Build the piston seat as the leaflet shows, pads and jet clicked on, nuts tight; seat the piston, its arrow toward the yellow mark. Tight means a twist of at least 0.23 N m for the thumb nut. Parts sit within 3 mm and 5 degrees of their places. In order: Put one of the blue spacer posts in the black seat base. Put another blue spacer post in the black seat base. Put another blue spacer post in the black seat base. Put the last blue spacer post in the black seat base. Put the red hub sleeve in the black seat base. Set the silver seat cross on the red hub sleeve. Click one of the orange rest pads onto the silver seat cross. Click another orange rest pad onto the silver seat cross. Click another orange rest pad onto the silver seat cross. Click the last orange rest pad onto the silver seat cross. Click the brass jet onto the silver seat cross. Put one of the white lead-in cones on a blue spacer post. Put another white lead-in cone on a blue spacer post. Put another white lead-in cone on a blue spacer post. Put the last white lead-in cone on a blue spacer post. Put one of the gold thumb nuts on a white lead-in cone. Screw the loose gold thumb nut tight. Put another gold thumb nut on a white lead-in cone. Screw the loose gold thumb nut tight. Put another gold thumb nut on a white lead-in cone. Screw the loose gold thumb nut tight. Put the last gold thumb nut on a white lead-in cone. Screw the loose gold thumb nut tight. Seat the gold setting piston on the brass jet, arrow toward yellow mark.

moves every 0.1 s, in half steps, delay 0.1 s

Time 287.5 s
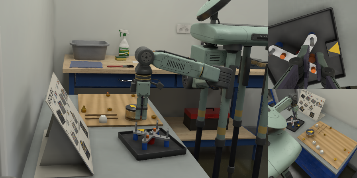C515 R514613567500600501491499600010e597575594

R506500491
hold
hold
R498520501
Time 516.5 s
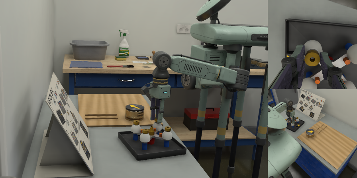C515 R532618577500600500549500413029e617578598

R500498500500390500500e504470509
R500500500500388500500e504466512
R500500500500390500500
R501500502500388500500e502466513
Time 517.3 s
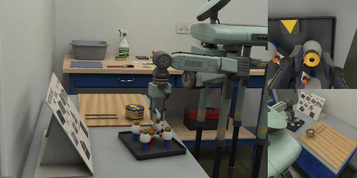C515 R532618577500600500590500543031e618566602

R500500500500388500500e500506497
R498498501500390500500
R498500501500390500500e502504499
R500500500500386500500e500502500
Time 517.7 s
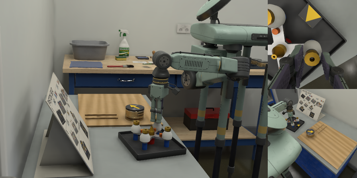C515 R532618577500600500534500594031e618566602

R500500500500390500500
R500500500500390500500e500500500
R500498500500388500500
R500500500500388500500e499504498
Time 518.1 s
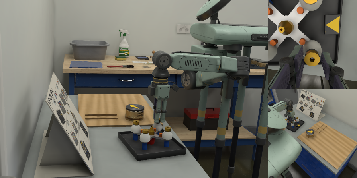C515 R532618577500600500456500590031e618566602

R499500498500388500500e499504498
R499500498500388500500
R499500498500390500500e498504497
R500500500500390500500
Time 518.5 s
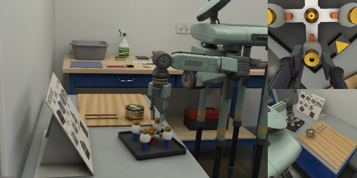C515 R532618576500600500403500523031e618566602

R500500500500388500500e499510496
R500500500500388500500
R500500500500390500500
R502500499500386500500e500500500
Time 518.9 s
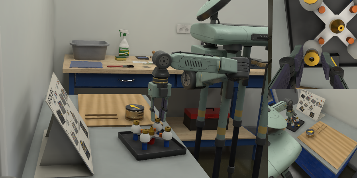C515 R532618577500600500415500447031e618565602

R500498500500388500500
R500500500500394500500e500500500
R500500500500416500500e500506497
R501500502500446500487
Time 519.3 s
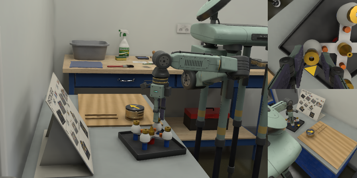C515 R532618576500600500467500406031e618565602

R500500500500488500500
R500500500500526500500
R500500500500568500500
R500500500500596500500e499530488
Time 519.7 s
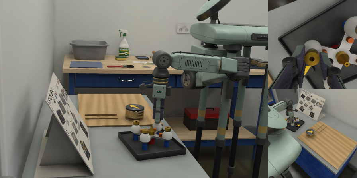C515 R532618576500600500482500402024e618567602

R500500500500610500500
R500500500500612500500e497530490
R500500500500612500500
R500500500500612500500e498520494
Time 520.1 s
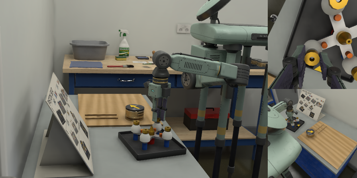C515 R532618577500600500416500446024e617575599

R500500500500614500500e501496502
R500500500500614500500e501496502
R500500500500614500500e499504498
R500500500500612500500e501496502
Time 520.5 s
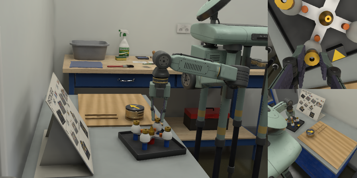C515 R532618577500600500403500523024e617576598

R500500500500610500500e500500500
R500500500500614500500e499504498
R500500500500612500500e501496502
R500500500500612500500e500500500
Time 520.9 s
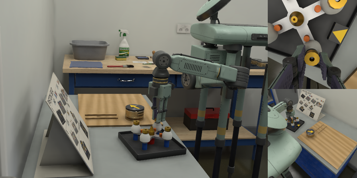C515 R532618577500600500448500586024e618575599

R500500500500610500500e499506498
R500500500500614500500e501496502
R500500500500614500500e500500500
R500500500500614500500e499504498
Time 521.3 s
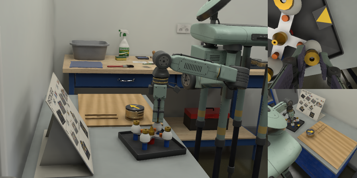C515 R532618577500600500525500597024e617575599

R500500500501610502500e501494502
R500500500501610502500e501496502
R500500500500614500500e499506498
R499500498500614500500e498496501
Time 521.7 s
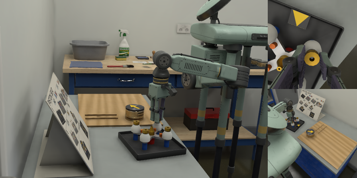C515 R532618577500600500586500551024e618576599

R500500500500614500500e500500500
R500500500500614500500e498508497
R499500498500614500500e500498500
R500500500501612502500e500498500
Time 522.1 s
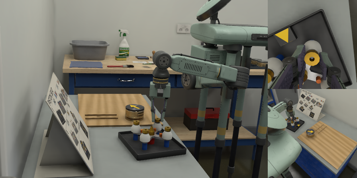C515 R532618577500600500596500474024e617576598

R500500500500612500500e498510497
R500500500500608500500
R500500500500584500500e495522494
R500500500500558500500
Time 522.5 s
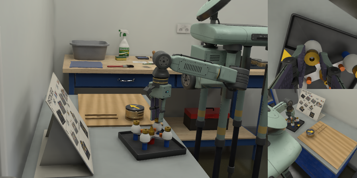C515 R532618576500600500552500414024e617579597

R500500500501528502500
R500500500501510502500
R500500500500502500500
hold
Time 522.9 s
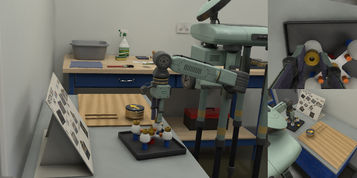C515 R532618576500600500535500406024e617580597

R500500500500496500515
R500500500500482500507
R500500500500464500500e502486503
R500500500500432500500
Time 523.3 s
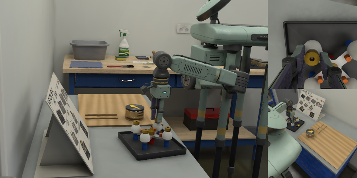C515 R532618576500600500539500408028e617580597

R500500500500406500500e503474508
R501502502500392500500
R500500500500386500500e504464512
R500498500500386500500
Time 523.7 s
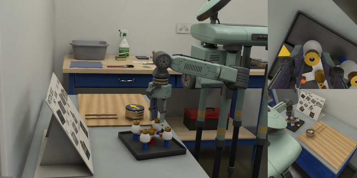C515 R532618577500600500588500453031e618574599

R500498500500386500500e502462513
R500500500500386500500
R501500502500386500500e502466513
R500500500500388500500
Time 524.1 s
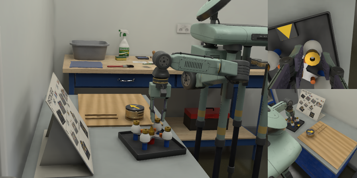C515 R532618577500600500598500521031e618569601

R500500500500388500500e500492503
R498500501500388500500
R498500501500388500500e500508497
R500500500500388500500
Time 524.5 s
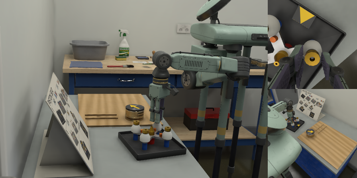C515 R532618577500600500553500585031e618566602

R500500500500388500500e502506499
R500500500500388500500
R498500501500388500500
R499500498500386500500e499502498
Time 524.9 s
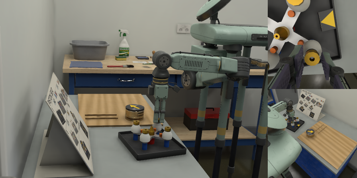C515 R532618577500600500477500597031e618566602

R500500500500386500500
R500502500500386500500e502508496
R500498500500388500500e499502498
R500500500500386500500
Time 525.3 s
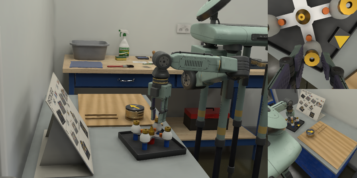C515 R532618577500600500415500552031e618565602

R499500498500388500500e499504498
R500500500500390500500
R500500500500386500500e499510496
R502500499500388500500
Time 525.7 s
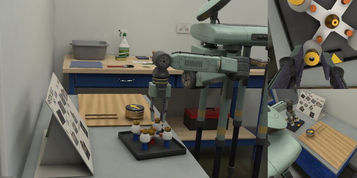C515 R532618577500600500406500465031e618566602

R500500500500390500500e500494503
R502500499500388500500e500500500
R500500500500390500500
R500500500500414500500
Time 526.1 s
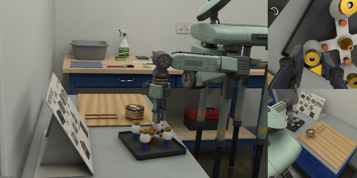C515 R532618577500600500449500414031e618566602

R500500500500446500487
R500500500500488500500
R500500500500526500500
R500500500500566500500
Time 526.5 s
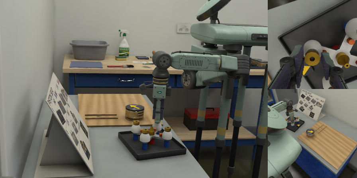C515 R532618576500600500488500401028e618564603

R500500500500596500500e499528488
R500500500500610500500
R500500500500610500500e497528490
R500500500500610500500
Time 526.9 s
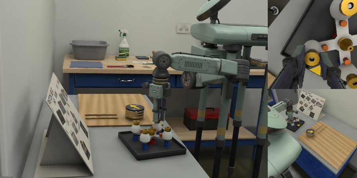C515 R532618576500600500428500431024e618571600

R500500500500614500500e497530490
R500500500500612500500
R500500500500614500500e500500500
R500500500500610500500e502492503
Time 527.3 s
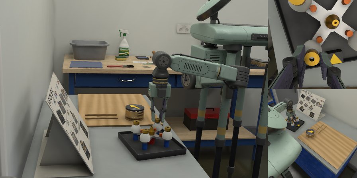C515 R532618577500600500400500503024e617576598

R500500500500612500500
R500500500500612500500e501496502
R500500500500614500500e502492503
R500500500500612500500e499504498
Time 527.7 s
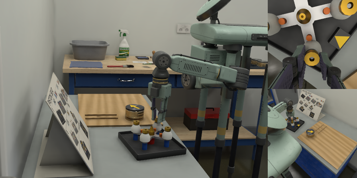C515 R532618577500600500432500573024e617575599

R500500500500614500500e501496502
R500500500500614500500e501496502
R500500500501612502500e502506499
R500500500500614500500e501496502
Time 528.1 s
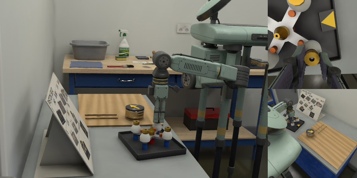C515 R532618577500600500504500600024e617576599

R500500500500614500500e501496502
R500500500500614500500e498508497
R499500498501610502500e501496502
R499500498501612502500e501496502
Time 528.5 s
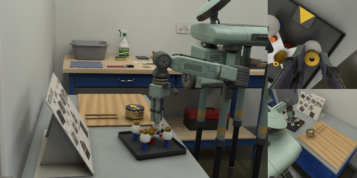C515 R532618577500600500574500567024e618575599

R499500498500614500500e498510497
R499500498498612501500e501496502
R500500500498612501500e501494502
R500500500500610500500e500508497
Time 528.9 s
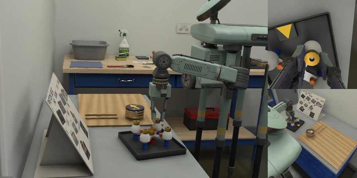C515 R532618577500600500600500493024e618575599

R499500498500612500500e500500500
R500500500501612502500e500492503
R498500501501610502500
R498500501500586500500e498518494
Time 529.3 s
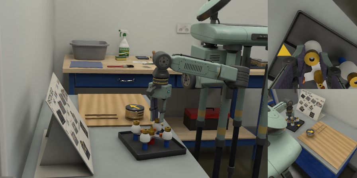C515 R532618576500600500573500431024e618575599

R500500500500556500500
R500500500500528500500
hold
hold
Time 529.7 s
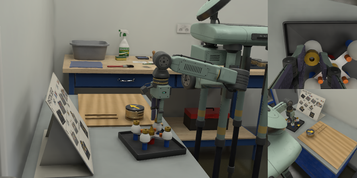C515 R532618576500600500534500406024e617578598

R500500500500484500514
R500500500500462500507e500490503
R500500500500430500500e503478508
R500500500500404500500e504472509
